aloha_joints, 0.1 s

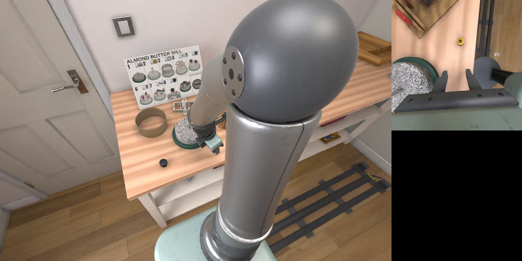R joints -1 4 -8 144 -32 31 102, 333 -99 50, 5 -29 -95, -99 -16 0, 44. Torso joints 469. Camera 3 120 628, 58 -25 -77, -40 -92 0
[-0.021, 0.065, -0.144, 2.518, -0.562, 0.546, 1.775, 0.40, 0.469]

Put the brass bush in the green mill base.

[0.054, 0.035, -0.186, 2.530, -0.538, 0.492, 1.510, 0.40, 0.469]
